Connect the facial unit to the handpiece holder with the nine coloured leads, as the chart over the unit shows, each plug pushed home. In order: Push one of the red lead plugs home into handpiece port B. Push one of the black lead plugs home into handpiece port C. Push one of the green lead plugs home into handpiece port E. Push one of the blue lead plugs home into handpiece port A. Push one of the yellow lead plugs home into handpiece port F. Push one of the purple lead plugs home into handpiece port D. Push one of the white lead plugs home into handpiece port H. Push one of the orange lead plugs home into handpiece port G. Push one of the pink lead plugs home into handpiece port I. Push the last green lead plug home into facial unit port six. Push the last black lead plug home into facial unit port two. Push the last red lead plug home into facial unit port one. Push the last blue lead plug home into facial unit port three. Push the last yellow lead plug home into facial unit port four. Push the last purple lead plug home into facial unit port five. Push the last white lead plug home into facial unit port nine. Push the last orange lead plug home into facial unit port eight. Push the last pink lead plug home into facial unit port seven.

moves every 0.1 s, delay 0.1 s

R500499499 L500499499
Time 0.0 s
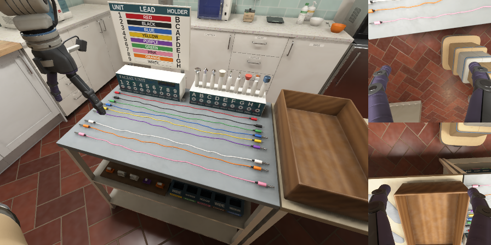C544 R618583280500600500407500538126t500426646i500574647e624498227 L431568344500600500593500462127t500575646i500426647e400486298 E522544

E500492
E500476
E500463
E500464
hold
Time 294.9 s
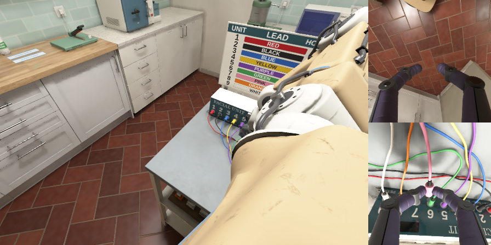C544 R575643378522589540413500548007t500487646i500511646e587530346 L394599218491600500492500400025t500521646i500480647e389518168 E445544

R519511514500509500500t500511495i500483492
R515509514t500514494i500480490
R509505508t500516493i500477488
R503500502t500517491i500475486
Rt500516493i500476488
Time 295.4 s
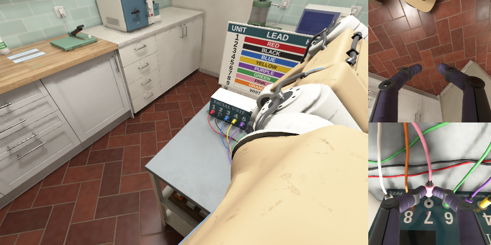C544 R583648384526589537418500558006t500488645i500511646e585533348 L394599218491600500492500400025t500521646i500480647e389518168 E445544

Rt500509496i500485494
Rt500510496i500484493
R502499502t500512495i500481491
R503499504t500513494i500480490
R503498504
R503498504
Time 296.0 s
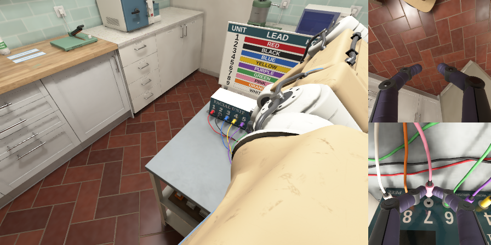C544 R584648386526589537418500558007t500488646i500511646e585533348 L394599218491600500492500400025t500521646i500480647e389518168 E445544

R504498504
R505499505
R505499505
R504498504
R502498501
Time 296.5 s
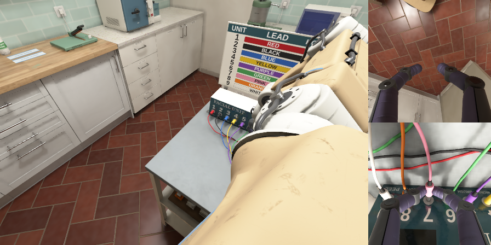C544 R586648389526589537418500558007t500488646i500511646e585534348 L394599218491600500492500400025t500521646i500480647e389518168 E445544

hold
hold
Rt500507497i500489496
Rt500499500i500499500
Rt500498500i500502500
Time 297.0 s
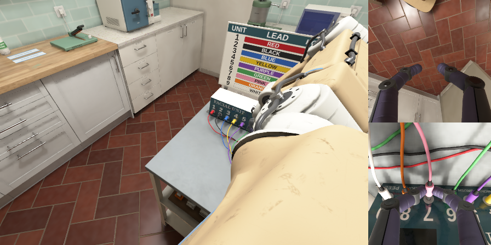C544 R586648389526589537418500558007t500487646i500511646e585534348 L394599218491600500492500400025t500521646i500480647e389518168 E445544

Rt500496500i500504500
Rt500495500i500507500
Rt500495500
Rt500498500
hold
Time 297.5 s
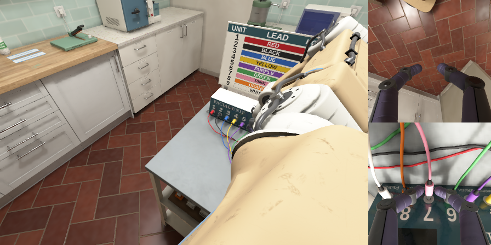C544 R586648390526589537418500558021t500481646i500518647e585534348 L394599218491600500492500400025t500521646i500480647e389518168 E445544

hold
hold
R500499498
R500501498
R500502498500501500500
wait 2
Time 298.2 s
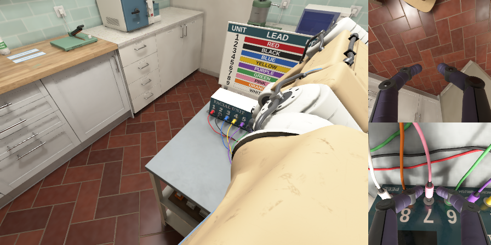C544 R586649389526589537419500558021t500481646i500519647e585534349 L394599218491600500492500400025t500521646i500480647e389518168 E445544

hold
Rt500505500i500495500
hold
Rt500505500i500495500
Rt500505500i500495500
Rt500505498i500492497
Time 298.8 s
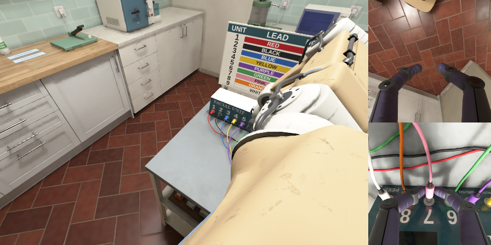C544 R586649389526589537419500558012t500486646i500514647e585534349 L394599218491600500492500400025t500521646i500480647e389518168 E445544

Rt500515493i500477489
Rt500523487i500465479
Rt500521488i500468481
R502498502t500521489
R506498507t500520490i500469482
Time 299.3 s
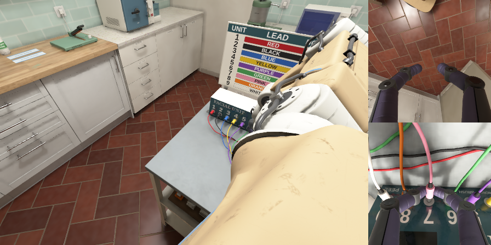C544 R586649390526589537419500558007t500488645i500512646e585535349 L394599218491600500492500400025t500521646i500480647e389518168 E445544

R509498511
R512498515i500468482
R511498513
R509498512t500521489
R505499505501501499500
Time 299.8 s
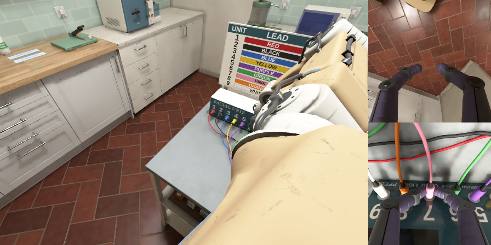C544 R590649394526590536419500558007t500488645i500512646e585535350 L394599218491600501492500400025t500521646i500480647e389518169 E445544

R501498500
R500498499
R499497498
R499497497
hold
